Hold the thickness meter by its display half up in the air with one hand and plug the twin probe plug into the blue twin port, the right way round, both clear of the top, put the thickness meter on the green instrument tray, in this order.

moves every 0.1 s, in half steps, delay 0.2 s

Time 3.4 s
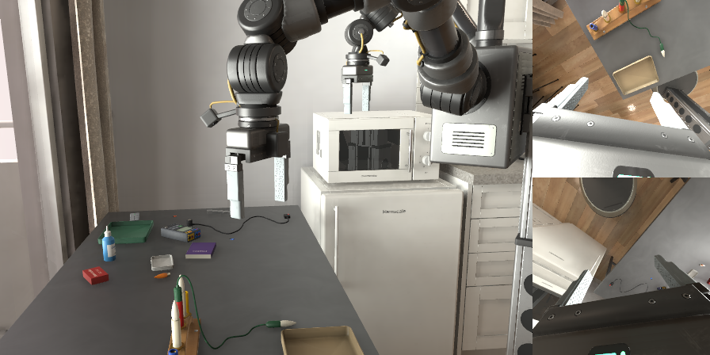C512 R565524606500600500449500414110e618426639 L508549435500600500551500586110e567457445

B500500584
B500500581
B500500577
B500500574
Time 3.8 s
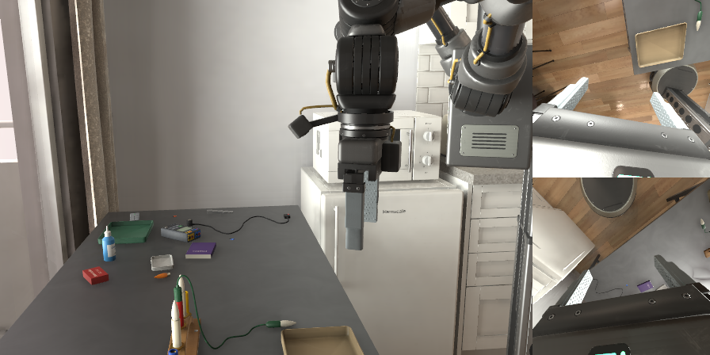C512 R558524584500600500471500404110e601426629 L544549404500600500529500596110e599457428

B500500568
B500500560
L499498502 B500500553
B500500546
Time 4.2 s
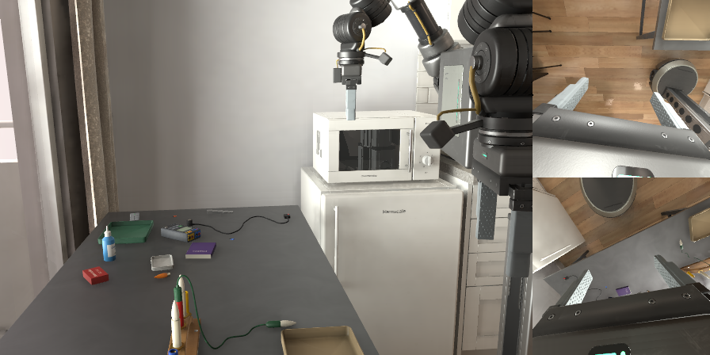C512 R556524567500600500489500401110e592426620 L575549387500600500512500599110e621457421

L498498503 B500500538
B500500529
L496500502 B500500519
R498500503 B500500510
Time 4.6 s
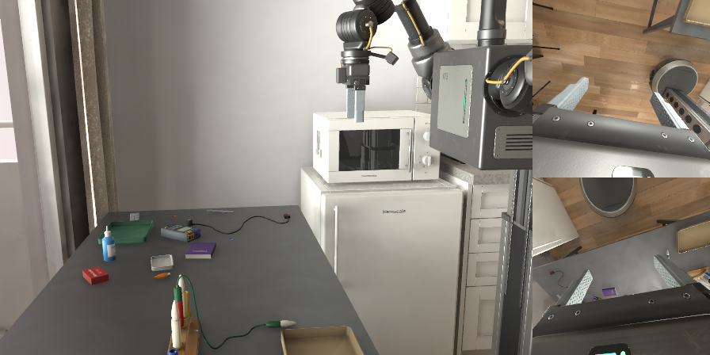C512 R557524554500600500502500400110e584426610 L599548378500600500498500600110e644457418

L496500502 B502500500
B508500489
B516500477
R493502503 L492500502 B524499466
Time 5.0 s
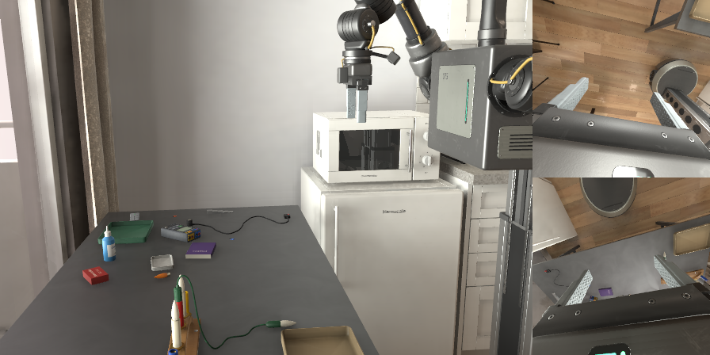C512 R556524553500600500503500400110e583426609 L600549378500600500497500600110e643457418

L489500503 B531499454
R492502505 B538498445
L493498503 B544497438
B550497430
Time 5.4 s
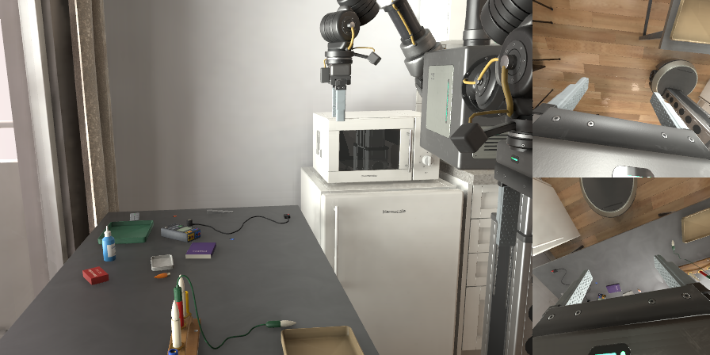C512 R543524565500600500491500400110e577426618 L564549386500600500509500600110e613457420

L497498505 B554496426
R497502505 B557496422
L498498503 B559496417
B559496419
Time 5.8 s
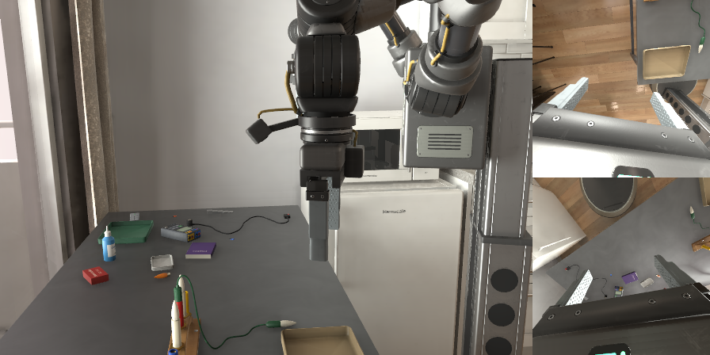C512 R526524587500600500472500404110e570426630 L514549406500600500528500596110e576457429

B558495418
B557496420
B553496427
B551496431
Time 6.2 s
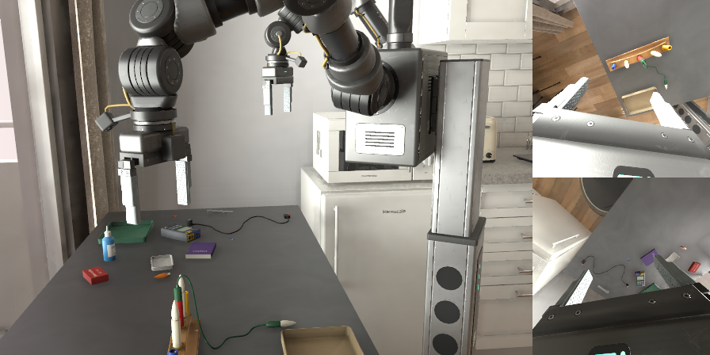C512 R510524619500600500450500413110e563426650 L454549447500600500550500587110e520457454

B545497437
B539498447
L507498497 B532498456
B525498465
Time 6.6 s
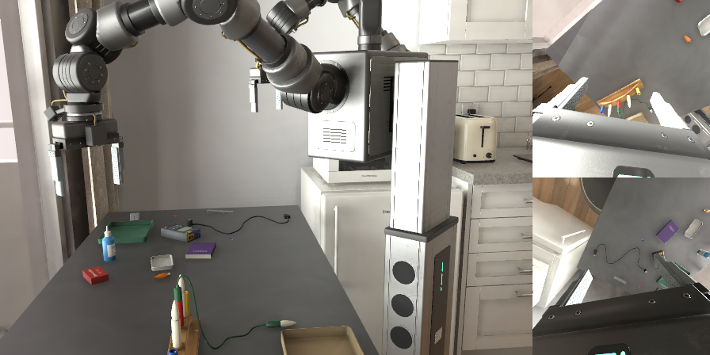C512 R503525647500600500434500425110e561426668 L415549489501600500566500575110e479457485

L506498494 B517499477
R503498495 B508499490
R502498492 L505500491
hold
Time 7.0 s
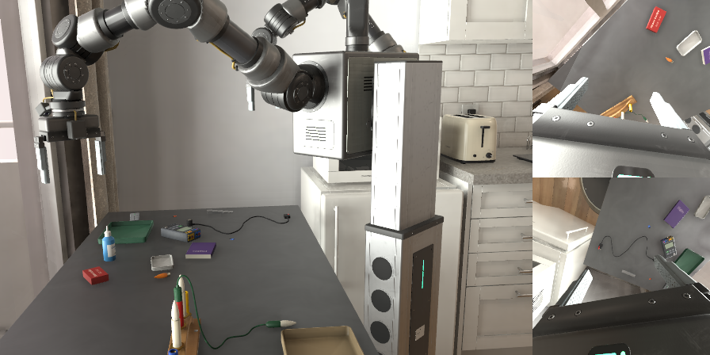C512 R501525661500600499428500431110e561426678 L400549511500600500572500569110e460457504

L503498495
hold
hold
hold
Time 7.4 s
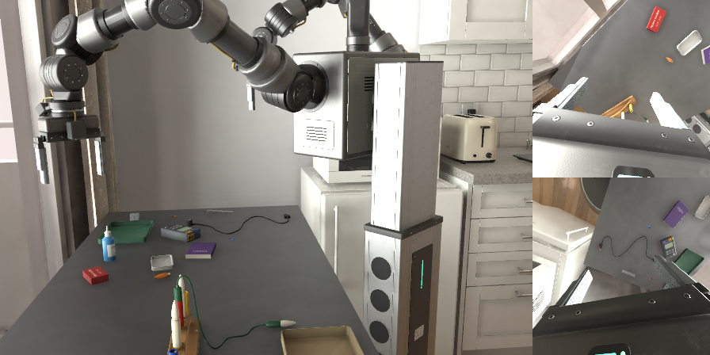C512 R502524660500600500428500431110e562426678 L400548510500600500572500569110e460457504

hold
hold
R503504499500506500470 L499502506503504502500 B500500500
R502510504502512501500 L493506519508508502500
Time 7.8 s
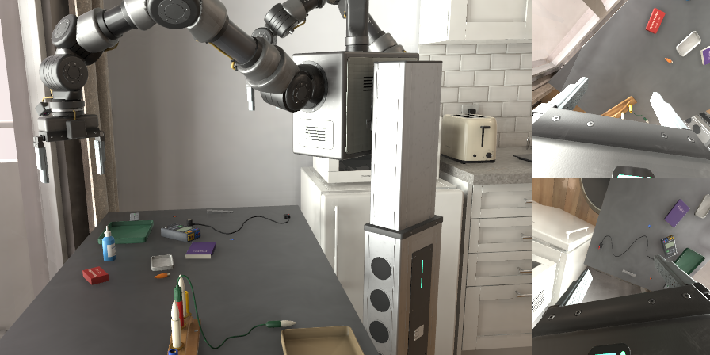C512 R502524660500600500428500431110e562426678 L400548511500600500573500569110e460457504

R503518507502520501500 L488512532513512505500
R505524508504528500500 L482516541517516506500
R507528509504534500500 L479520550521522508500
R507530509506538501500 L477520558523524509500
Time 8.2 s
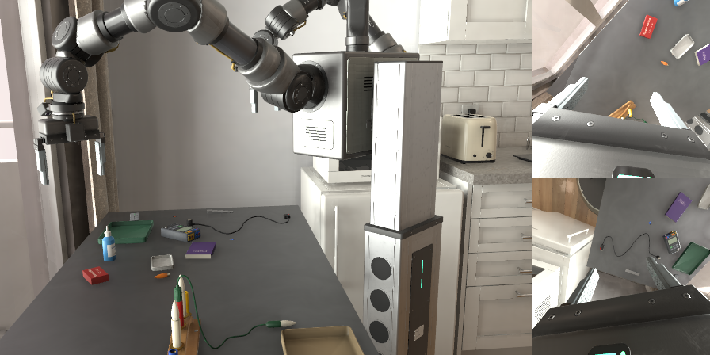C512 R503528661500600501419501441080e560427679 L398551516497600508578497563110e460460502

R507534509505540503500 L475520564523526512500
R508534510505542503500 L476518567525526513500
R507534511505542503500 L479518569525526513500
R508534510505542503500 L481516570525526513500
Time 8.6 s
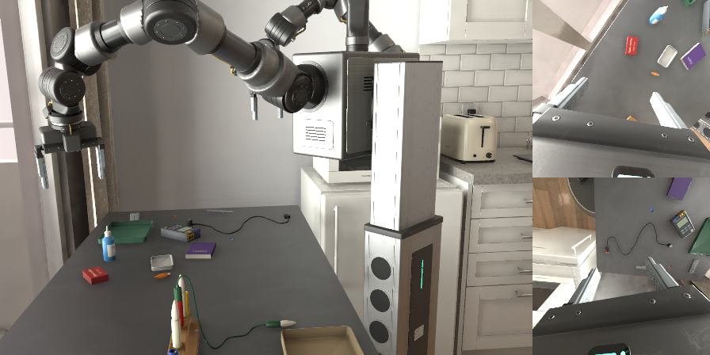C512 R504534663500600505406501466080e557430681 L393555528494597525588494547110e458467499

R507534509504540505500 L481514570522526513500
R507534509504540505500e484514504 L482514573522528513500
R507534511504540505500e484514500 L481512578522528513500
R507532511504540505500e483516501 L483512579522526513500
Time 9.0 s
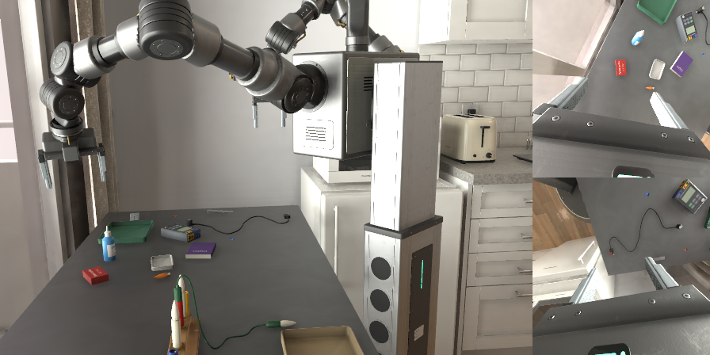C512 R505541665499600509400499494080e554433682 L389558543492590542596496529110e455475498

R508534510504542505500 L487512581521526512500
R508532510506542506500 L489510580520528514500
R508534510506540506500 L493510582520528514500
R507534511506540506500 L493512585520528514500
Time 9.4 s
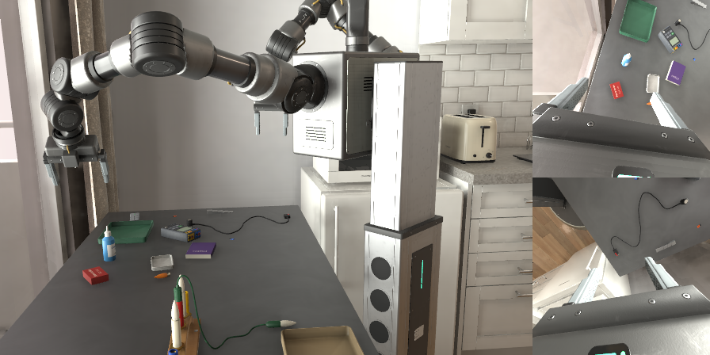C512 R507548667499599512403496523080e550437683 L386560559494583556600502509110e450483499

R507534509503540507500 L497512587518528513500
R507532509503540507500e479528515 L499512588518528513500
R507532511505540508500e477534523 L502512590516528512500
R507534511505540508500 L505514589516528512500
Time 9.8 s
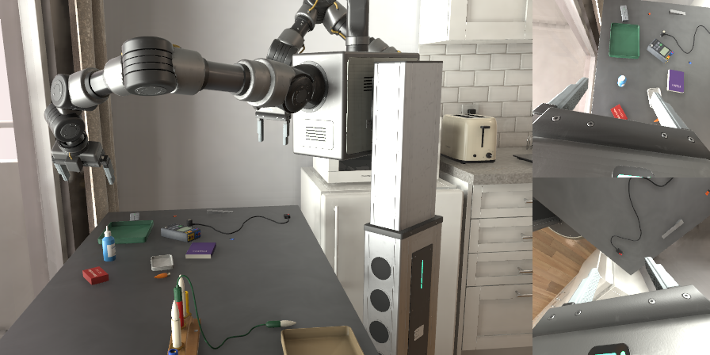C512 R508555669498599516413491549080e546442685 L386563576499574567599511490110e444495503

R507534511505540508500 L510516588514530511500
R507534509505540508500 L514516593514532511500
R507534509504540509500e478538517 L519514593512530512500
R508534510505540510500e479544523 L525516594510530511500e469538563
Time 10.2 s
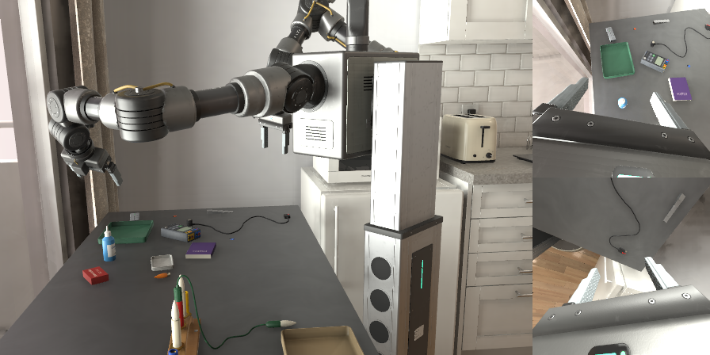C512 R509562671498598520431485571080e541448688 L387566594508567574594521472110e437519513

R510534511505538510500e481538516 L528518589510530511500e473524561
R508534510504538509500e480532507 L529520587510532511500e471518560
R507534509504540509500e481542516 L534522583508532510500e475514564
R507534509504540512500e481548519 L535524582505532510500e475514569
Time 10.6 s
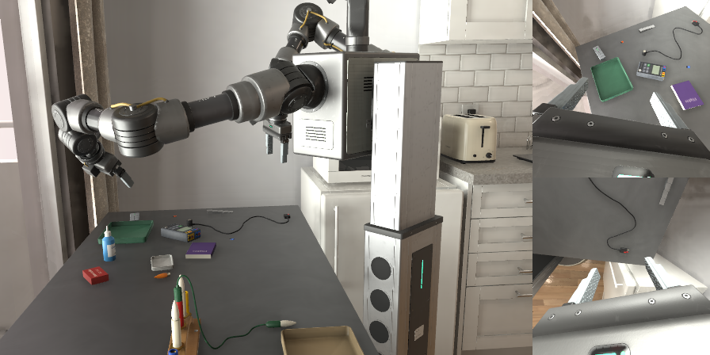C512 R511569673497597523455478586080e537456691 L393570613519563576584530454110e432525526

R508534510504540512500e483542513 L540526580504532509500e478510568
R510534511504540512500e484536504 L544528578504534509500e481506570
R508532510504540512500e483548513 L548530571504534509500e481504570
R507532509504538512500e484552519 L550532565502534508500e484500570
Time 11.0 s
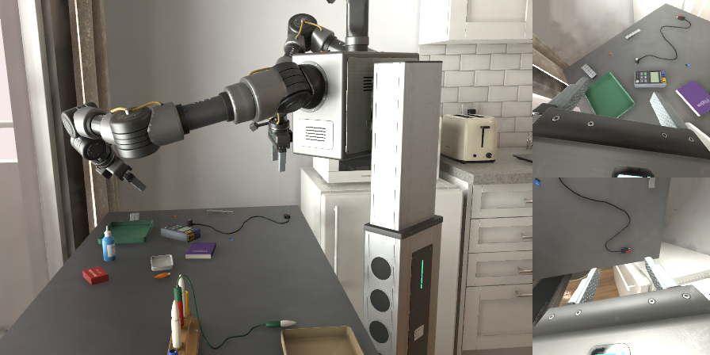C512 R512576675497596527483473595080e533464694 L401575629532562572569537437110e427528540

R507534509504538512500 L550534560499534509500e487498572
R508534510504538512500 L552536557499534509500e486492571
R508532510503540514500 L553538551497534510500
R508532510503540514500 L554540542495534509500
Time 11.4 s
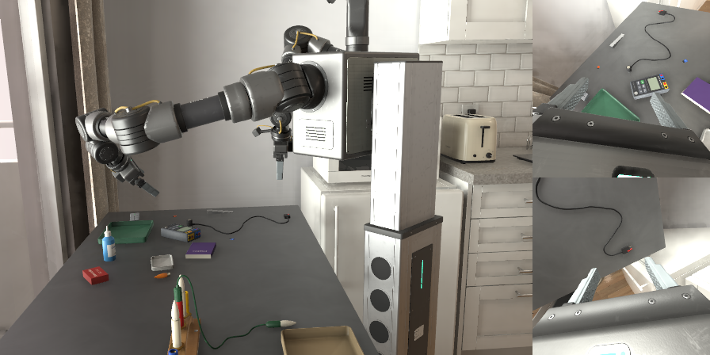C512 R514582676497595530511470595080e530474696 L411582641545563563549541423110e424527554

R508534510503538514500 L553540536495536509500e497488575
R507534509503538514500 L550542530493536508500
R507534509505538515500 L547540523492536509500
R507532509504538516500 L546542516489534510500e503484572
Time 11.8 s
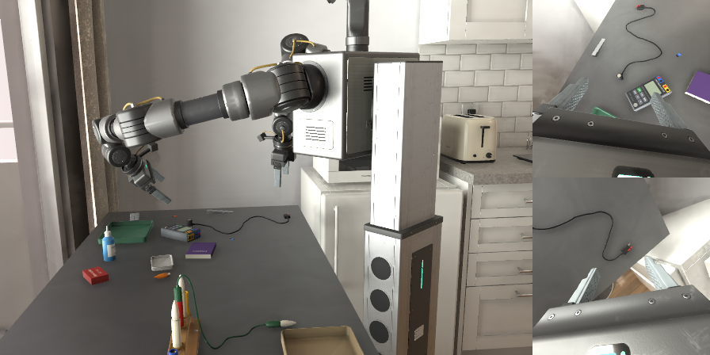C512 R515589678497594533539471587080e528480696 L421590649555568548526541413110e423525570

R507532509504538516500 L541540509489534510500e505480569
R508532510502538515500 L536538503489534510500e507478570
R508534510502538515500 L533538496488534509500e512484573
R507534511504538516500 L526536492487534511500e515482572
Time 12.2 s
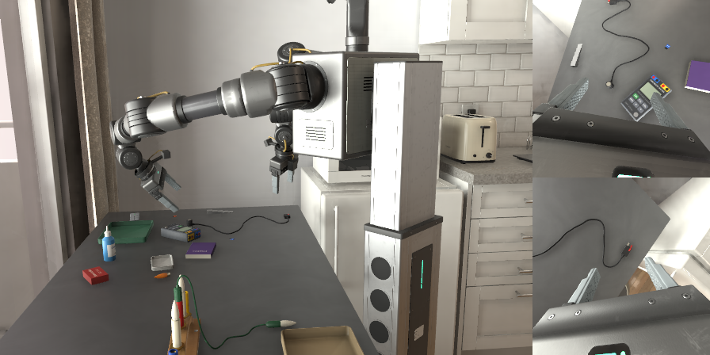C512 R516596680496593537564474572080e526487695 L430599651560575529502535406110e424522584

R507534509504538516500 L522534487486534512500e516482570
R507532509504538516500 L515530483484532511500e521484571
R508532510503536518500 L507524481484532511500
R508532510503536518500 L499520478483532513500
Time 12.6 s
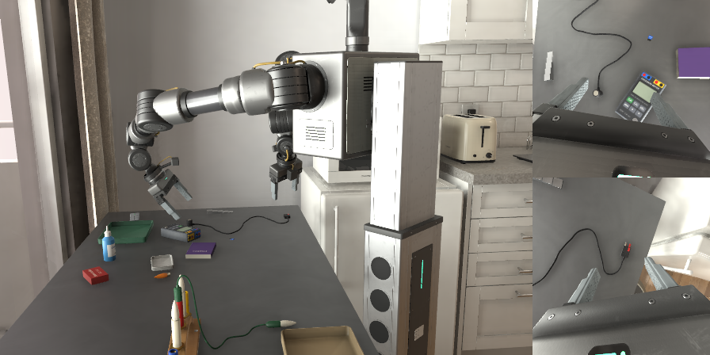C512 R518603682496591540584481551080e524495694 L434606649558581508477525406110e428519598

R508534510503536518500 L494516475482532515500
R507534509503536518500 L489510475482530515500
R505530508504532516500 L486504477483526513500
R506522506503528514500 L485500482485522510500
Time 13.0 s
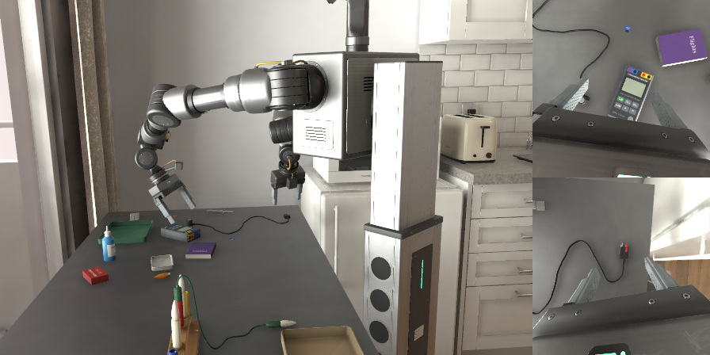C512 R519610684495590544596492528080e524503694 L433609644550585486455511411110e434517611

R505516503501520510500 L486498489489516507500
R502512504500514507500 L490496494491510507500
R502508504500508504500 L495496497495506504500e505486510
R502504501501504503500 L498498496498504503500
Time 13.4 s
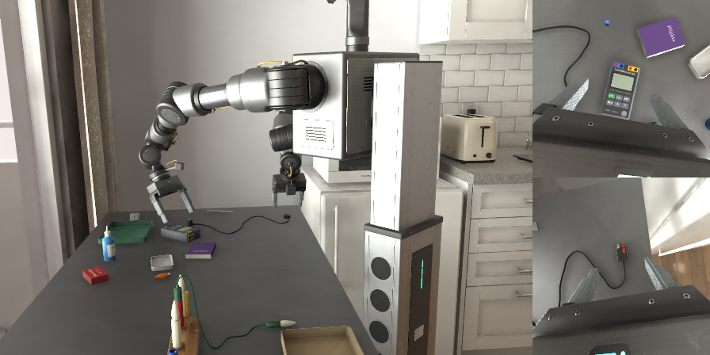C512 R520614685495589546599499513080e523507694 L430609641543586473445501416110e439516619

hold
hold
hold
hold
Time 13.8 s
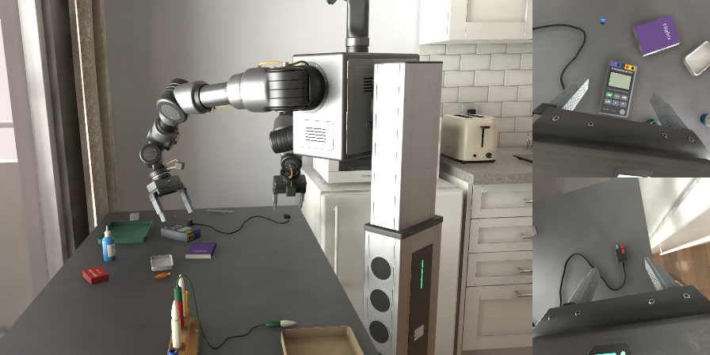C512 R520614685495589546599500511080e523508694 L430608641541587472444500417110e438514619

R500512507500500500466e501504503 L508520498500500500482
R500522516500502500500 L513540494
R498532522e513532522 L521552489
R498534522500502500500e517542529 L521552489
R500530519e517538526 L519544488
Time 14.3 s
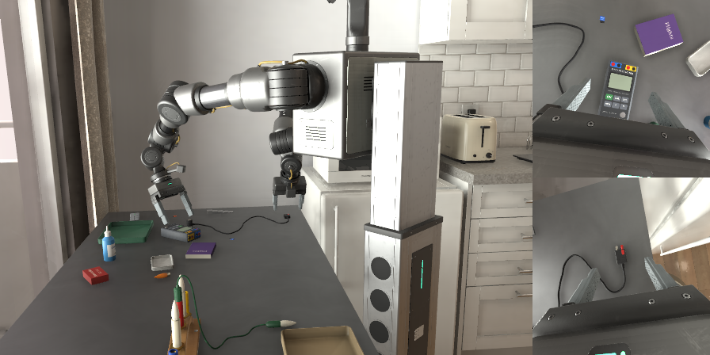C512 R520617687495589546599500510072e524511695 L432613640541587472444500417092e439518619

R499524513 L515534490
R499516509 L511522490
R500512504 L509514493
hold
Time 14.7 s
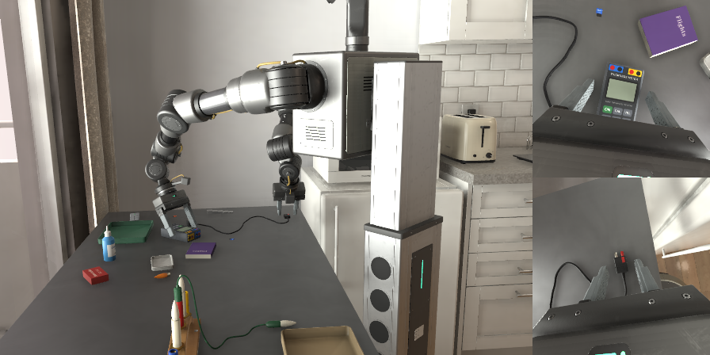C512 R520622691496589546600500509046e527516699 L435621638541587472443500418092e438522617

hold
hold
R500500500500500500460 L500500500500500500460
R500500500500500500460 L500500500500500500460
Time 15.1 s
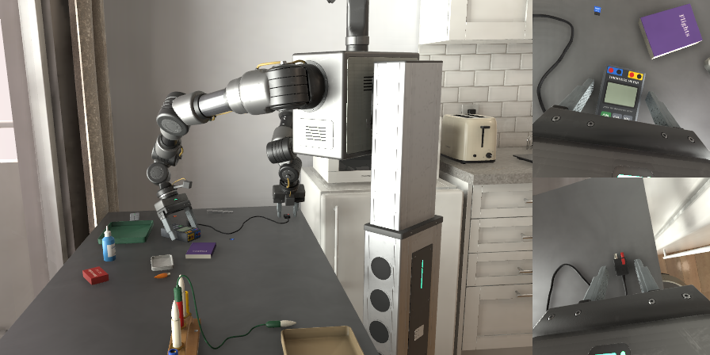C512 R520624691496589546600500510046e527518699 L436623637541587472444500417092e438523616

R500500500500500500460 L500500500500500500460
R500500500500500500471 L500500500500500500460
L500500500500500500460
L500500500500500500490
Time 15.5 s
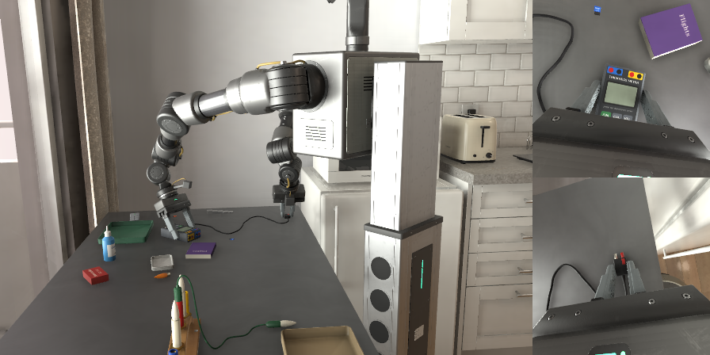C512 R519624691496589546600500509021e527518699 L436623637541587472444500417065e438523616

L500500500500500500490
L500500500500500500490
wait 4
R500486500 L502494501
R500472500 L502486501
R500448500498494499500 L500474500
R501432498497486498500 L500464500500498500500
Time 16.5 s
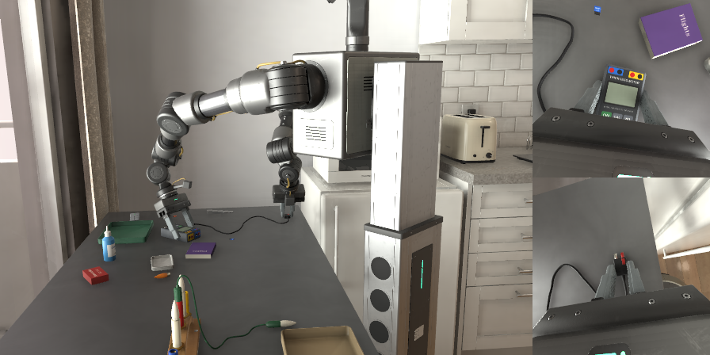C512 R519622691496589546600500510021e527515700 L436623637541587472444500417065e438523616

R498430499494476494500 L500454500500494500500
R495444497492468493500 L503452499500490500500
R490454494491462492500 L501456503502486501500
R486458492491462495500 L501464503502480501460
